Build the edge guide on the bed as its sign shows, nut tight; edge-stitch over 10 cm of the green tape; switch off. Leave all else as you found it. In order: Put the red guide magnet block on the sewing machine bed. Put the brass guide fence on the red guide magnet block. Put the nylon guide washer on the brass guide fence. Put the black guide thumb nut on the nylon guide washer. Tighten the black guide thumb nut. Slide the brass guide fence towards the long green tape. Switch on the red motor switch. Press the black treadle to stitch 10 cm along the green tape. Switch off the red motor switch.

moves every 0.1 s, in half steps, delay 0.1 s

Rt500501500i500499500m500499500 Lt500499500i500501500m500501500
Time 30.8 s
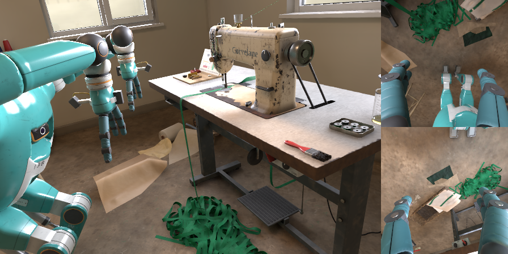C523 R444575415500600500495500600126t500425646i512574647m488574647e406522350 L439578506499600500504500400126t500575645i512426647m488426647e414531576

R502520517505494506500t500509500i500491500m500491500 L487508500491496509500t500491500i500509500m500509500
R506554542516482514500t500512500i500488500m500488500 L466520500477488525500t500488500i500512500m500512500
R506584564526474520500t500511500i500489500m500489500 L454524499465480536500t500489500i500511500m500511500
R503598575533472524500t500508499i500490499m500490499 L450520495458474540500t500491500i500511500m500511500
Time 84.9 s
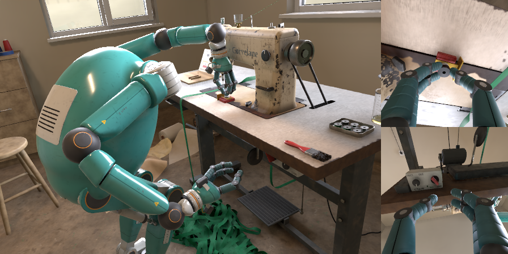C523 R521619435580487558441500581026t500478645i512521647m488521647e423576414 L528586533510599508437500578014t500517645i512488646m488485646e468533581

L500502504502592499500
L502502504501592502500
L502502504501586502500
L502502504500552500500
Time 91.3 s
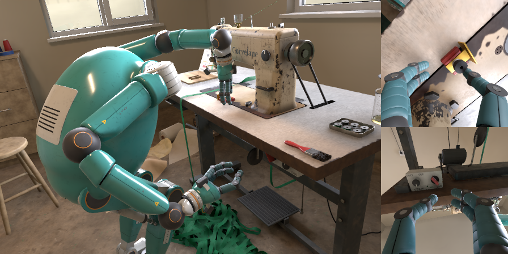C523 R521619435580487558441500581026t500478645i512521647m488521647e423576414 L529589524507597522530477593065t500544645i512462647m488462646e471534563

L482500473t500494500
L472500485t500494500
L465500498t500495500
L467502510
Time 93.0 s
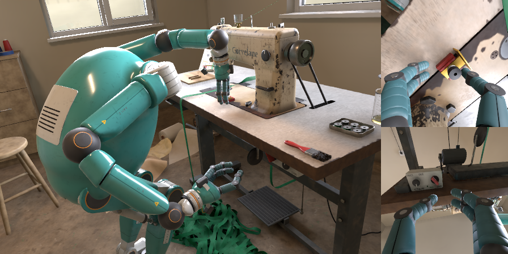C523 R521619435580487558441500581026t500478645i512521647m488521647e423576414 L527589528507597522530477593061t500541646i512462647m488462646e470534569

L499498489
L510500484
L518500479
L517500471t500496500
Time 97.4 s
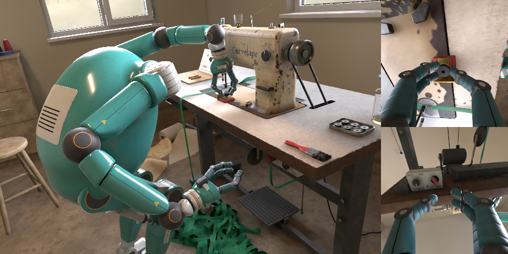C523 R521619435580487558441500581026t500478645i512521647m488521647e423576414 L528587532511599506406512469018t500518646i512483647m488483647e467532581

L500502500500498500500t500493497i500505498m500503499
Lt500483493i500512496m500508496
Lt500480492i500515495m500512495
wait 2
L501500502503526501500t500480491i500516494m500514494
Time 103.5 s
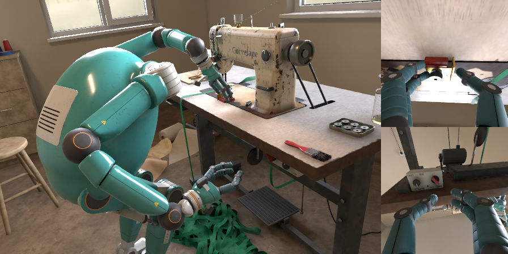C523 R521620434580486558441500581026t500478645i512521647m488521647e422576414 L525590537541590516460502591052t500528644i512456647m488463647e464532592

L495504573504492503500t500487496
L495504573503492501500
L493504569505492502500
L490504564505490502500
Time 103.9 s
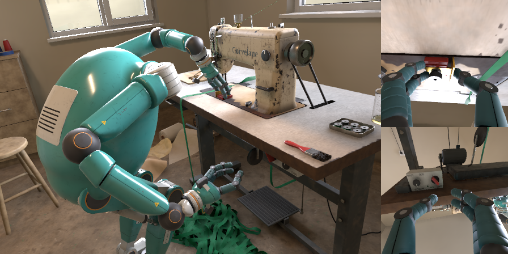C523 R521620435580486558441500581026t500478645i512521647m488521647e423576414 L524590548540590516458503591046t500523643i512457647m488462647e460533600

L488504556
L486504550e480494526
L484504547e481492524
L483504545
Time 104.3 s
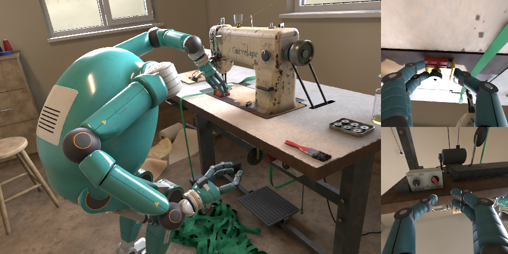C523 R521620435580486558441500581026t500478645i512521647m488521647e423576414 L522590556540590517456502590046t500523643i512457647m488462647e456533607

L483504545
L482504543
L484504535
L488504529
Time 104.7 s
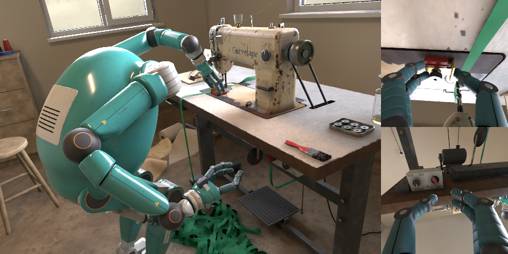C523 R521620435580487558441500581026t500478645i512521647m488521647e423576414 L519590561540590518456502590046t500523643i512457647m488462647e452533611

hold
hold
hold
hold
L494504519
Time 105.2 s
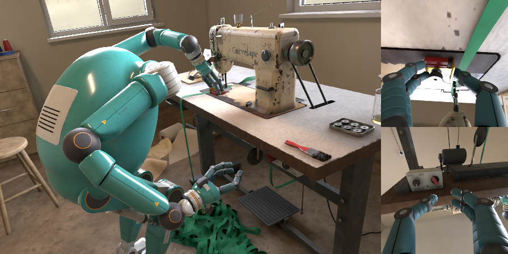C523 R521620435580487558441500581026t500478645i512521647m488521647e423576414 L519590563540590518456502590046t500523643i512457647m488463647e451533613

L491504522504496503500
L491504525504494503500
L491504525
L491504522504494503500
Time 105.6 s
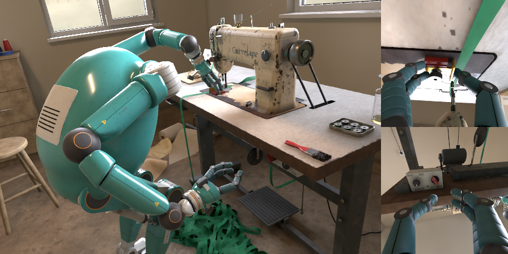C523 R521620435580487558441500581026t500478645i512521647m488521647e423576414 L518590564540590519455502589046t500523643i512457647m488462647e450533614

hold
hold
hold
R504500503497500499500t500497500i500503500m500503500 L499504507t500491497i500521497m500517497
R508498503495502496500 L503504501t500497499i500507499m500506499
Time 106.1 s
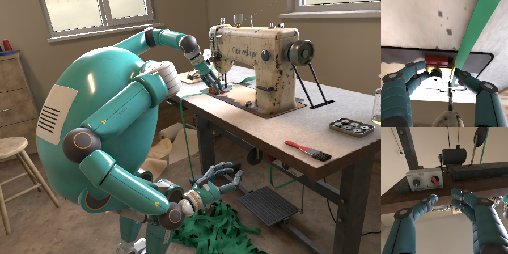C523 R521620435580487558441500581026t500478645i512521647m488521647e423576414 L517590565540590519454502589046t500523643i512457647m488463647e449533614

R513498504492502493500i500503500m500503500 L505504497t500501500i500499500m500499500
R519498506488502490500 L506504495t500501500i500497500m500496500
R524498508486502489500 Lt500501500i500495501m500494501
R524500508486504489500 L504502495t500502500i500494501m500493501
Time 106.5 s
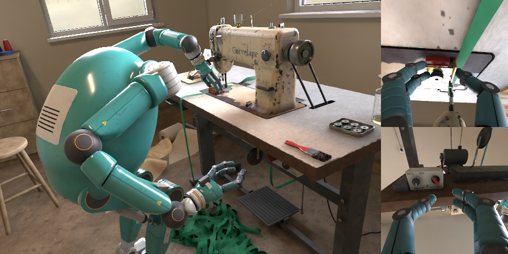C523 R524619436580486558442508581031t500475645i512524647m488524647e423578415 L518590565539590520453500588049t500527644i512457647m488464646e451533613

R523498506483504489500 Lt500515501i500493500m500490500
R523498506483504489500 Lt500518501i500497499m500494500
R523500506485502488500 L496496497t500517501i500500499m500499500
R525500505485502488500 L492490497t500506500i500503499
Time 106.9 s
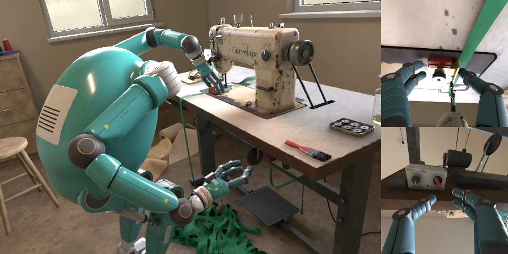C523 R529619437581487558446522581032t500475645i512524647m488524647e424581415 L518590564538590521453500588069t500539645i512450647m488455647e451533612

R525498505486504489500 L487480493i500505499
R523498506486504489500 L483476489498502501500t500498500i500505499m500502499
R522500509485504488500 L475476482496508505500i500504500
R524498508485504488500 L469480475494514510500e490482503
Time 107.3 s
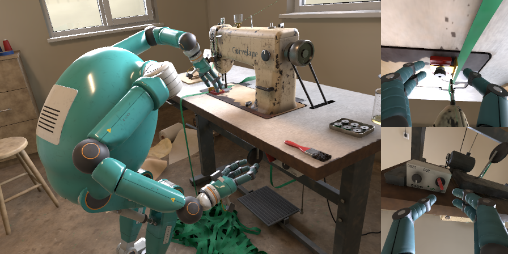C523 R534619438581486557450535579032t500475645i512524647m488524647e427585415 L516587562539590520453500588073t500545645i512455646m488456647e451530612

R523498506486504489500 L460488462490524519500
R523498506486502489500 L455496452486532525500
R523498506485502488500 L452506451485532523500
R522500504486504489500 L453512457489526517500
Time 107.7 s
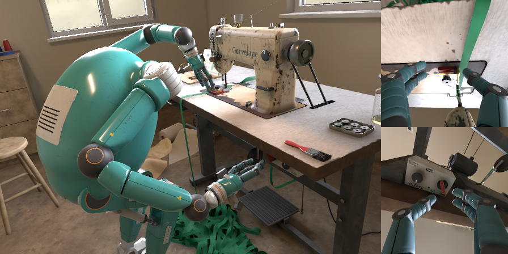C523 R539618439581486557455548575032t500475645i512524647m488524647e429589416 L507584555530595508468502595070t500544645i512457646m488457646e449529613

R515500503489504492500 L462516470494514510500
R511498503493502495500 L475512482497506506500
L489508492
hold
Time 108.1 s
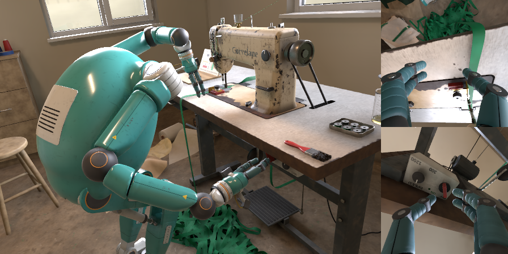C523 R543618440581486557460557572032t500475645i512524647m488524647e431592416 L499587548521598499480505598070t500544645i512457646m488457646e450532613

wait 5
R499500498
hold
hold
hold
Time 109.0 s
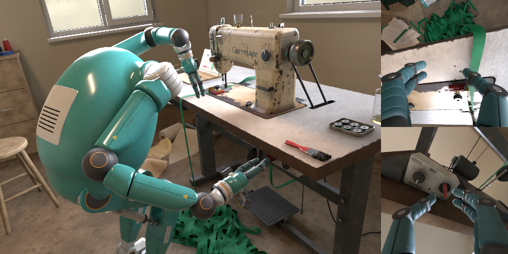C523 R543618440581486557460557571032t500475645i512524647m488524647e431592416 L499587547521598499480505598070t500544645i512457646m488457646e450532613

R513498511t500505500i500495500m500495500
R525494523501498502500
R528494524t500505500i500495500m500495500
R524496519t500505500i500495500m500495500
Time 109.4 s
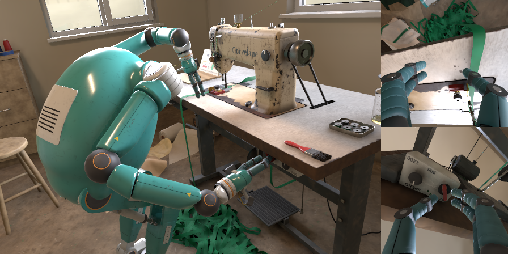C523 R547617443581486557459557571024t500479645i512520647m488520647e432593415 L499587547521598499480505598070t500544645i512457646m488457646e450532613

R515496512t500505500i500495500m500495500
R511498508t500505500i500495500m500495500
Rt500505500i500495500m500495500
Rt500505500i500495500m500495500
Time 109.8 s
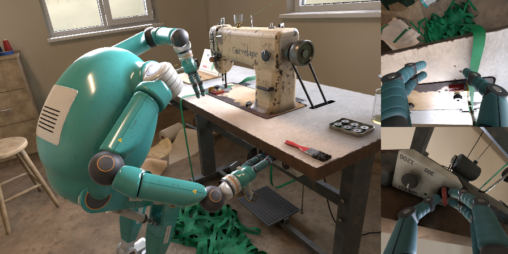C523 R550617445581486558459557571014t500484645i512515647m488515647e435594415 L499587547521598499480505598070t500544645i512457646m488457646e450532613

Rt500505500i500494500m500494500
Rt500505500i500494500m500494500
R500500500504500503500t500500499i500497500m500499500
R500500500511498508500t500504498i500497498m500496498
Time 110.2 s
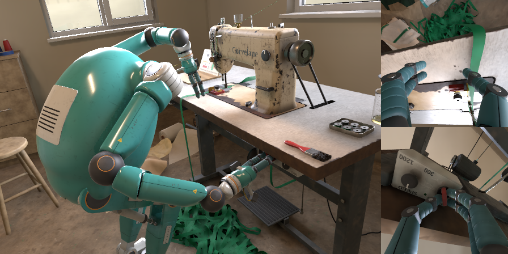C523 R550617445581486558459557571006t500488646i512511648m488511648e435594415 L499587547521598499480505598070t500544645i512457646m488457646e450532613

R500500500533494524500t500508496i500494497m500493497
R500500500555490541500t500512495i500492496m500491496
R499500498573488554500i500494497e522458464
R500500500582486559500m500490495
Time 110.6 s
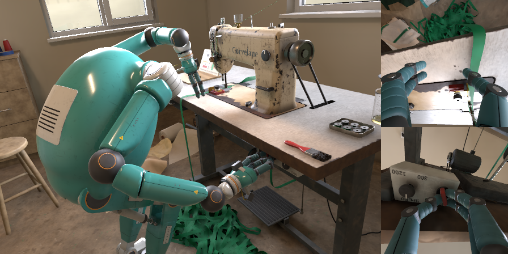C523 R550617446581486558446523581004t500488645i512509646m488511647e436591412 L499587547521598499480505598070t500544645i512457646m488457646e450532613

R500500500583486560500m500490496
R499500498577486557500
R500500500563488548500
R500500500547490534500
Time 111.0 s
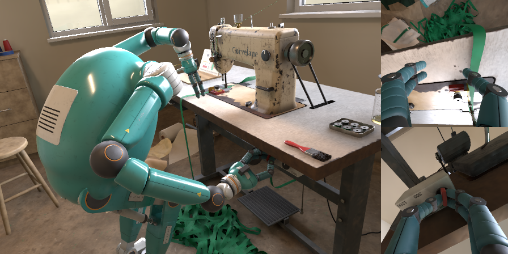C523 R550617445581486557444453568004t500489645i512510646m488511647e442582405 L499587547521598499480505598070t500544645i512457646m488457646e450532613

R498500501525494518500i500492497
hold
hold
R497500499t500508497i500495498m500493497
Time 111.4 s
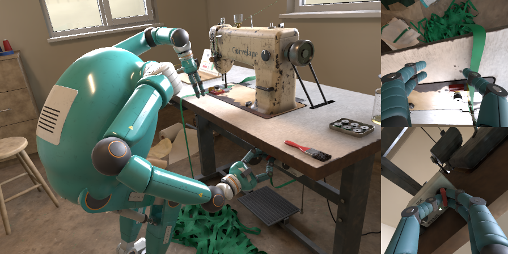C523 R550617445581486557448436557004t500488645i512509646m488511647e445579402 L499587547521598499480505598070t500544645i512457646m488457646e450532613

R496500497500500500500t500503499i500498499m500497499
Rt500499500i500501500m500501500
R496502497t500498500i500502500m500502500
Rt500497500i500504500m500503500
R497500499t500496500i500505500m500504500
R493500495t500494500i500507500m500506500
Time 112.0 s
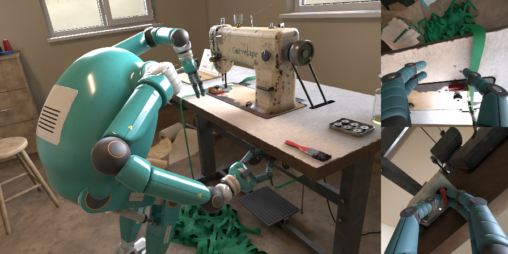C523 R549617445581486557448436557009t500486646i512512647m488514647e444579402 L499587547521598499480505598070t500544645i512457646m488457646e450532613

R486504489i500506500
R475514482499498498500
R465526475496496497500m500501499
R463546472493492495500
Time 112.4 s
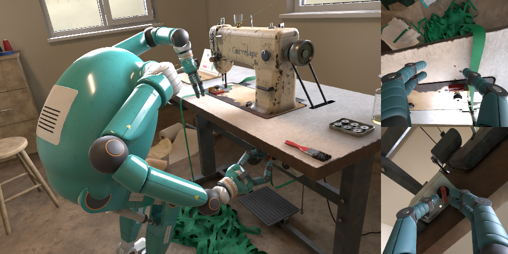C523 R546618443580486558448437557021t500481646i512518647m488519647e443578403 L499587547521598499480505598070t500544645i512457646m488457646e450532613

R466560473492488493500
R474554480492488493500
R482538487495492496500
R490520494
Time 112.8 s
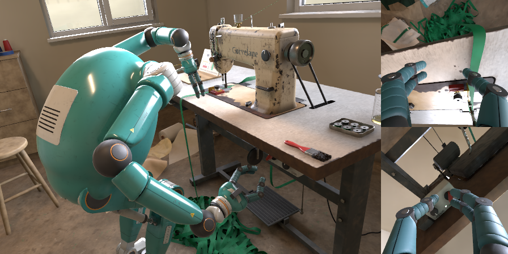C523 R539629438576486564441442557021t500480646i512519647m488519646e445581403 L499587547521598499480505598070t500544645i512457646m488457646e450532613

hold
R500500500498500501500
hold
hold
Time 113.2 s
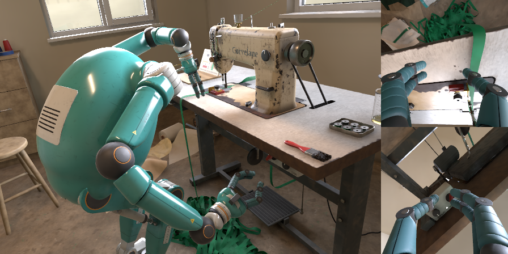C523 R537632437574486565440443556021t500480646i512519647m488519646e446583403 L499587547521598499480505598070t500544645i512457646m488457646e450532613

R501502502
R500506500 L500498500
R500510500e501512502 Le500500500
R500514500e497514504
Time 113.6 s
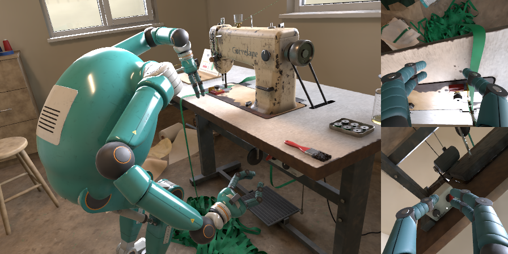C523 R537632437574486565440443556021t500480646i512519647m488519646e446583403 L499587547521598499480505598070t500544645i512457646m488457646e450532613

R500518500e497520506 Le503508501
R500520500e497524508 Le503510501
R502526499e499528507 Le503514501
R502528499e501530506 L499498498e504516500
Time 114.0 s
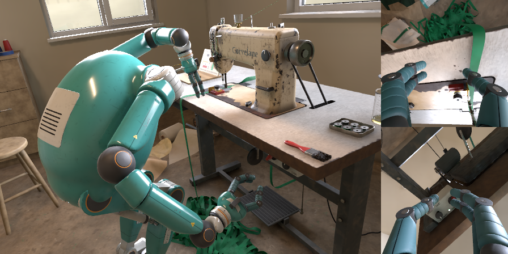C523 R537636437574486565440443556021t500480646i512519647m488519646e446587404 L499587547521598499480505598070t500544645i512457646m488457646e450534614

R500530500e500532509 Le504516500
R500532500e500534509 Le504516500
R500538500e500538509 Le504520500
R500540500e501540511 Le505526502
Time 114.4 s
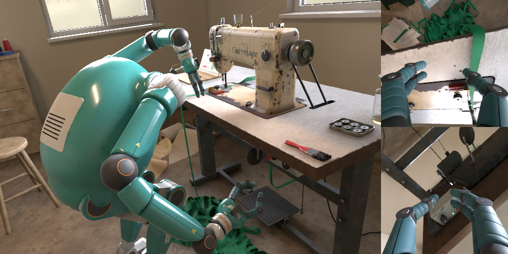C523 R537642437574486565440443556021t500480646i512519647m488519646e446594406 L499587547521598499480505598070t500544645i512457646m488457646e451537614

R500540500e501540511 Le506524499
R500542500e503542510 Le508522498
R501546502e504544512 Le508524498
R501544502e504544512 Le508522498
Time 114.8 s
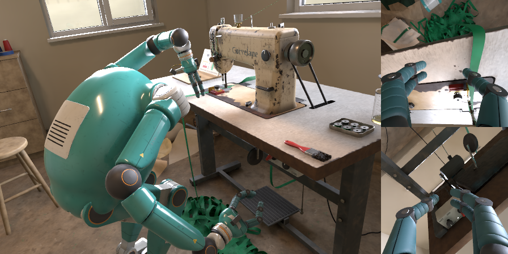C523 R537652437575487565440443556021t500480646i512519647m488519646e446603408 L499587547521598499480505598070t500544645i512457646m488457646e453543614

R500546500e504544512 Le505522497
R500546500e504544512 Le507522496
R500544500e504542512 Le507524496
R500538500e503538510 Le507522496
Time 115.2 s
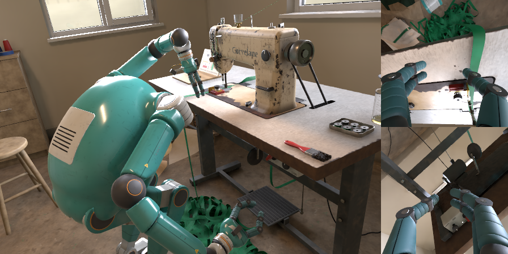C523 R537662437575487565440443556021t500480646i512519647m488519646e447613411 L499587547521598499480505598070t500544645i512457646m488457646e454548613

R500536500e503534510 Le504520495
R500536500e503538510 Le504522495
R500540500e504540512 Le506524495
R500540500e504540512 Le506522495
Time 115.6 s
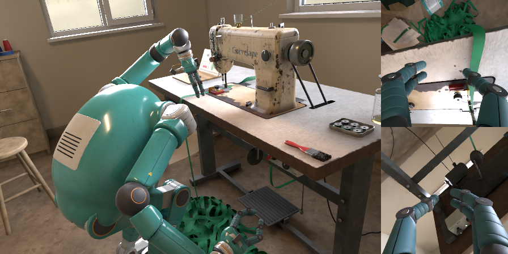C523 R537670437575487565440443556021t500480646i512519647m488519646e448621413 L499587547521598499480505598070t500544645i512457646m488457646e455552612

R500538500e503538510 Le503518494
R500536500e503538510 L500502500e502520495
R502534499e502536508 Le502520495
R500530500e502532508 Le502516495
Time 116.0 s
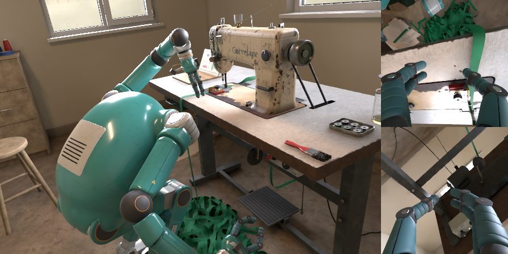C523 R537678437574486565440443556021t500480646i512519647m488519646e449629415 L499587547521598499480505598070t500544645i512457646m488457646e456557611

R500526500e503528505 Le500512496
R500524500e503524505 Le501510497
R500522500e503522505 L500502500e501510497
R500518500 Le500508500
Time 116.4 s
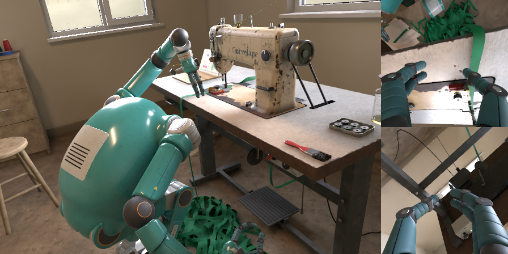C523 R538684437574486565440443556021t500480646i512519647m488519646e449635417 L499587547521598499480505598070t500544645i512457646m488457646e457560610

R500514500
R500510500e502512504 Le502506499
R500506500
hold
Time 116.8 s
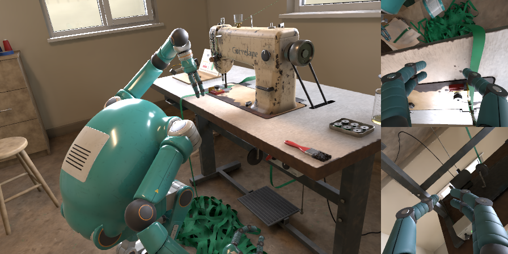C523 R537687437574486565440443556021t500480646i512519647m488519646e449638417 L499587547521598499480505598070t500544645i512457646m488457646e457561609

hold
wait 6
Lm500499500
Lt500509501i500491501m500491501
Lt500529498i500474498m500472498
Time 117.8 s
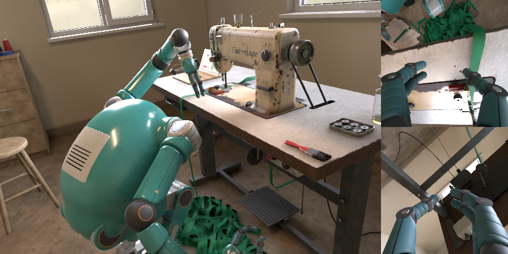C523 R537687437575486565440443556021t500480646i512519647m488519646e449639417 L499587547521598499480505598071t500545645i512457647m488457646e457561609

Lt500546489i500455490m500452489
Lt500548481i500454485m500452483
Lt500532483i500467486m500468485
Lt500516489i500480488m500482489
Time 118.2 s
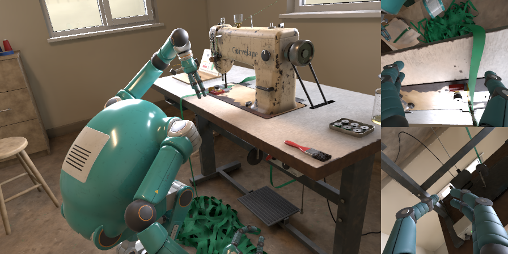C523 R537687437575486565440443556021t500480646i512519647m488519646e449639417 L499587547521598499480505598126t500592634i512412638m488409637e457561609

Lt500506494i500490493m500492494
Lt500502497
Rt500502500i500498500m500499500 Li500501500m500501500
R505506513497500504500t500505500i500495500m500496500 L500506500t500491508i500511507m500511507
